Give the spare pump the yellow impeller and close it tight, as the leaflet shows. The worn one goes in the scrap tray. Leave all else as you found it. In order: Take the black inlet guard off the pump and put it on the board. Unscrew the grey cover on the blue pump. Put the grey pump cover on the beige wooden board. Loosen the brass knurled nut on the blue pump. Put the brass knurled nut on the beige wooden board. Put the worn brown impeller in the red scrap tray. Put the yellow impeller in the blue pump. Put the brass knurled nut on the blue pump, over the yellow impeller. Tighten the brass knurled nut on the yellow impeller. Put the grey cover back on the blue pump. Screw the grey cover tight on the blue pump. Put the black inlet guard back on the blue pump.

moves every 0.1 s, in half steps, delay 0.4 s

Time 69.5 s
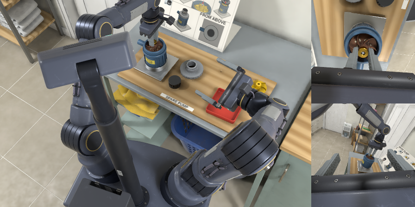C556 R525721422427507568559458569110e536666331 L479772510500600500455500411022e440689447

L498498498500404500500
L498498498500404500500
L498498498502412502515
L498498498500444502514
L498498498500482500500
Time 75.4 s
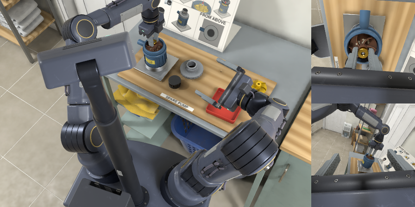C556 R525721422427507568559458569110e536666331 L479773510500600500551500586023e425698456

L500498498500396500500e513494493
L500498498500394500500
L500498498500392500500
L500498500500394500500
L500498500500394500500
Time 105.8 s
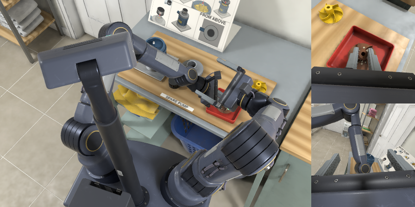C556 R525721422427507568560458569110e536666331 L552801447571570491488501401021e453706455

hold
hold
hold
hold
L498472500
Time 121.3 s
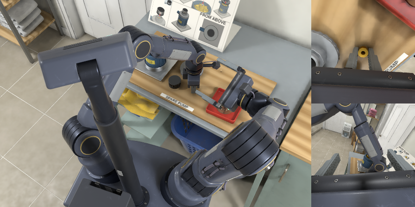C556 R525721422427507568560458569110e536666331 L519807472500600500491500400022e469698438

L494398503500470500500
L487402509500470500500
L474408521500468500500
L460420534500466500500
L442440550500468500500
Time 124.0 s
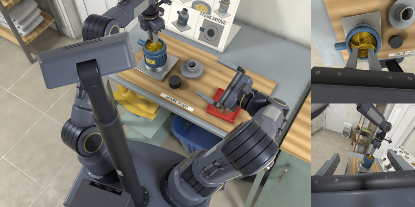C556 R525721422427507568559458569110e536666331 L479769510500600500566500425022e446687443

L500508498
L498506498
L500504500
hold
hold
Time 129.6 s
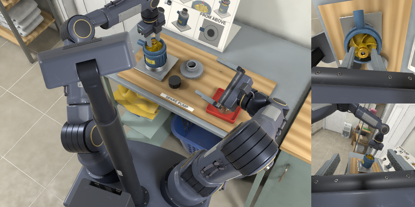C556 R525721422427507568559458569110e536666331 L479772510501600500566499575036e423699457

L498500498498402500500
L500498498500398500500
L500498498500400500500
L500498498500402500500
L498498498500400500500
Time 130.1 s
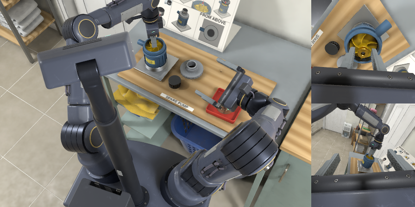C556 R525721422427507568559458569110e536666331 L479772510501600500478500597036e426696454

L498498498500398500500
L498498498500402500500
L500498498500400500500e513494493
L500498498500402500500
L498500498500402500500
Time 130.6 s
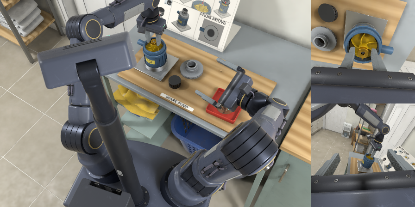C556 R525721422427507568559458569110e536666331 L479772510501600500407500538036e431692451

L500498498500406498500
L499498496500444498500
L498498498500482500500
hold
L498500498500500500464
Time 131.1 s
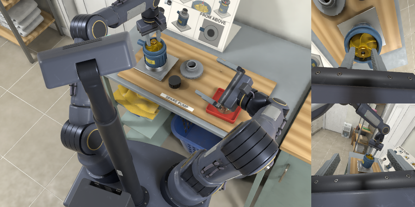C556 R525721422427507568559458569110e536666331 L479772510500600500415500447036e435690449

hold
hold
L500498498
hold
hold
hold
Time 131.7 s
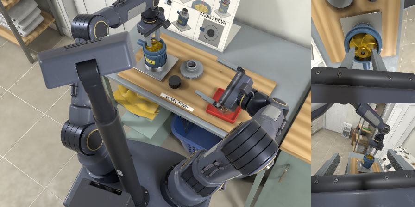C556 R525721422427507568559458569110e536666331 L479772510501600500425501433036e436690448

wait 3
L499498496
hold
hold
L499498496500542500500
L499498496500584500500
L499498496500600500500
L499498494500600500500
L499498494500602500500
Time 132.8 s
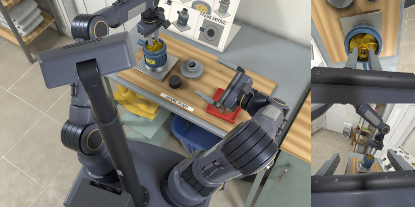C556 R525721422427507568559458569110e536666331 L479772510501600500425501434023e436689448

L499498496500602500500
L499498496500602500500
L499498496500600500500e480516514
L499498496500600500500
L499498496502600500500
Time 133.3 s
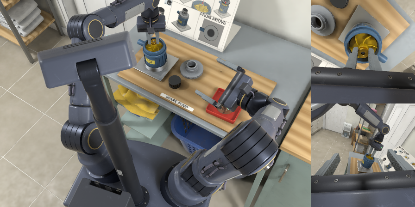C556 R525721422427507568559458569110e536666331 L479772510501600500401501515023e432691450

L499498496502600500500
L499498496500602500500
L499498496500602502500
L499498496502598500500
L499498496500600500500
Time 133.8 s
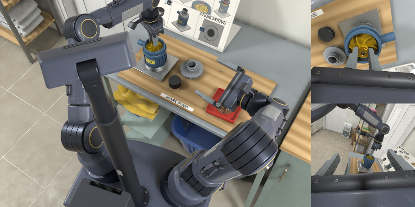C556 R525721422427507568559458569110e536666331 L479772510501600500455500589022e427694453

L499498496500600500500
L499498496502600500500
L499498496500600500500e486518511
L499498496500602500500
L499498496500602500500
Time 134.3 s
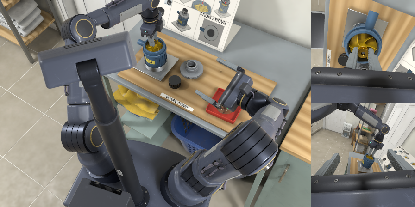C556 R525721422427507568559458569110e536666331 L479772510500600500547500588022e424698456

L499498496500600500500
L499498496500600500500
L499498496500602500500
L499498496500592500515e488520511
L499498496500558500514
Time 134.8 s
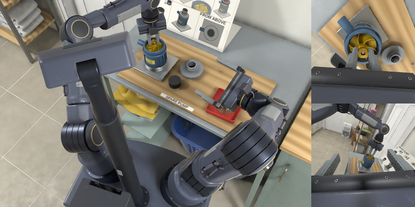C556 R525721422427507568559458569110e536666331 L479772510500600500599499512022e421701458

hold
hold
L498500498
hold
hold
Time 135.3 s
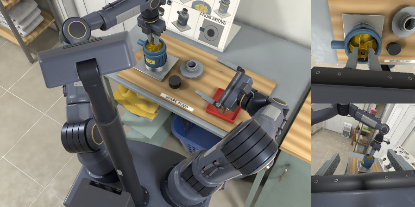C556 R525721422427507568559458569110e536666331 L479772510501600500577499436028e418705461

hold
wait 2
L500498498500460500500
L500498498500418500500
L500498498500402500500
L500498498500400500500
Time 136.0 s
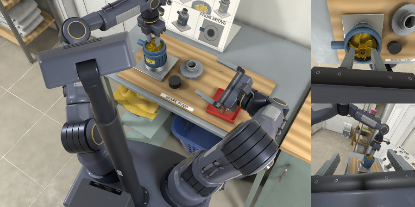C556 R525721422427507568559458569110e536666331 L479773510501600500576500435036e418705461

L500498498500402500500
L500498498500398500500
L500496498500398500500
L498498498500400500500e509492494
L498498498500402500500
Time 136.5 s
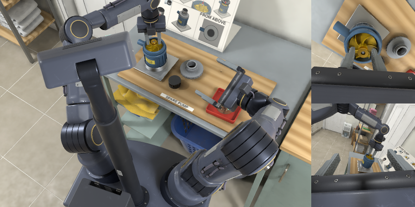C556 R525721422427507568559458569110e536666331 L479773510501600500600499507036e420702459

L500498498500400500500
L500498498500400500500
L500498498500402500500
L500498498500402500500
L500498498500400500500
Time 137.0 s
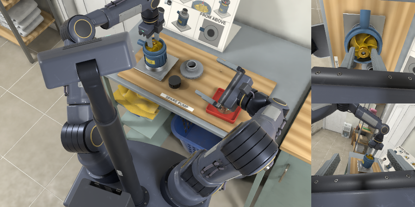C556 R525721422427507568559458569110e536666331 L479772510500600500551500586036e423699456

L500498498500402500500
L498498500500402500500e511494496
L498498500500400500500
L498498498500400500500
L500498498500402500500
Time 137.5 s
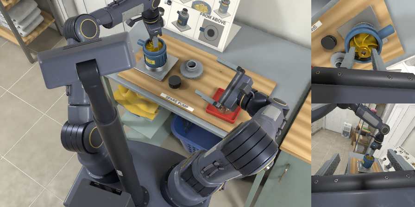C556 R525721422427507568559458569110e536666331 L479772510500600500461500592036e428695454

L500498498500400500500
L500498498502402500500
L498498498502400500500
L498498498500400498500
L500498498500408498500
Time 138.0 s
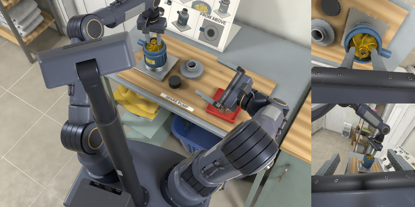C556 R525721422427507568559458569110e536666331 L479772510500600500402500522036e432692451

L500498498500444500500
hold
hold
L498498498500500500464
hold
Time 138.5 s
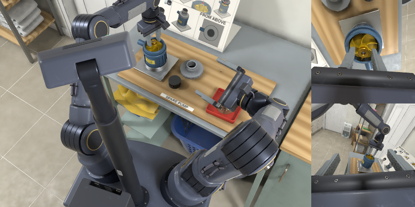C556 R525721422427507568559458569110e536666331 L480772510500600500422500437036e437690448

hold
hold
hold
hold
hold
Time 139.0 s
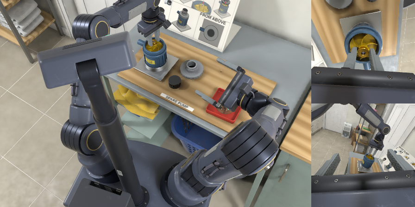C556 R525721422427507568559458569110e536666331 L479772510500600500424500435024e437690448

hold
L500500498502546500500
L500500498502592500500e478510512
L500500498500606500500
L500500498498610500500
L500500498500608500500
L500500500500610500500
L500500500500608500500
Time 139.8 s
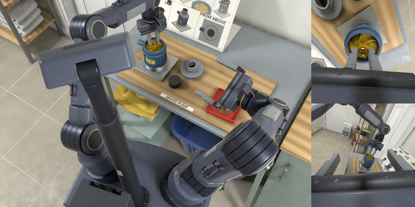C556 R525721422427507568560458569110e536666331 L479772510500600501403500474023e435690449

L500500500500608500500
L500500500500606500500
L500500498500606500500
L500500498500610500500
L500500498500610500500e480518514
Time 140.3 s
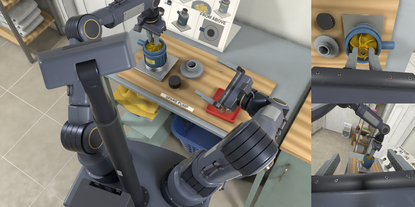C556 R525721422427507568559458569110e536666331 L479772510500600500429500571023e430693452

L500500498500608500500
L500500498500608500500
L500500498500606500500
L500500498500608500500
L500500498500608500500
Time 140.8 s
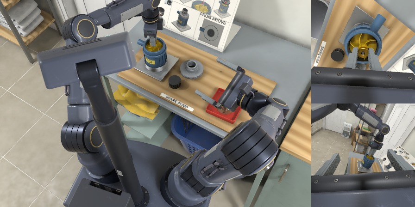C556 R525721422427507568559458569110e536666331 L479772510500600500524500597023e425697455

L500500498500608500500
L500500498500610500500
L500500498500606500500e490522512
L500500498500610500500
L500500498500602500514
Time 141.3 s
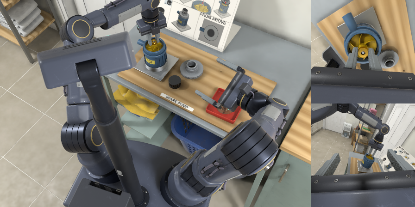C556 R525721422427507568559458569110e536666331 L479772510500600501596500529023e422700458

L500500498500560502513
L500500498500520500500
L500500498500504500500
hold
hold
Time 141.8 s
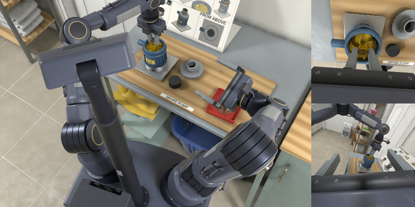C556 R525721422427507568559458569110e536667331 L479772510500600500578500438023e419705460

hold
hold
hold
hold
L500498498500458500500
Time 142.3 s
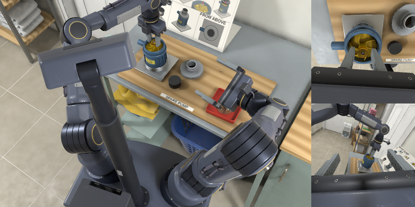C556 R525721422427507568559458569110e536667331 L479773510500600500576500435036e419705460

L498498498502416500500
L500498498502402500500
L498498498500398500500e507492497
L498498498500400498500
L500498498500402498500
L500498498500400500500
L500498498500400500500
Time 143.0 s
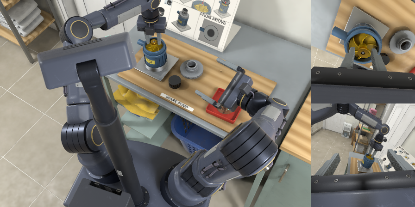C556 R525721422427507568559458569110e536667331 L479772510500600501599500489036e421703459

L500498498500402500500
L498500498500402500500
L498498498500400500500
L498498498500400500500
L500498498500402500500e511494496
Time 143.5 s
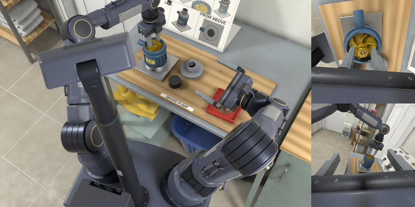C556 R525721422427507568560458569110e536666331 L479772510500600500566500575036e423699457

L500498498500400500500
L500498498500400500500
L500498498500402500500
L500498498500400500500
L498498498500402500500
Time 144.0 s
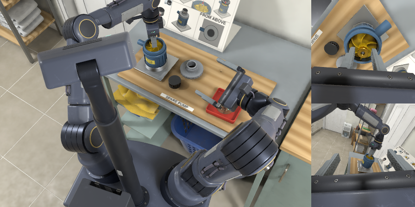C556 R525721422427507568559458569110e536666331 L479772510500600500476500597036e427696455

L498498498502402498500
L498498498502400498500
L498498498500400500500
L500500498498398500500
L500500498500402500500e513496495
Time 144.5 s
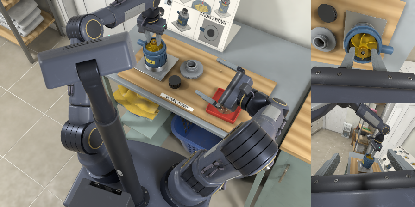C556 R525721422427507568559458569110e536666331 L479772510500600500407500537036e431693452

L498498498500408500500
L498498498500444500500
hold
L500498498502498500500
L498498498502500500464
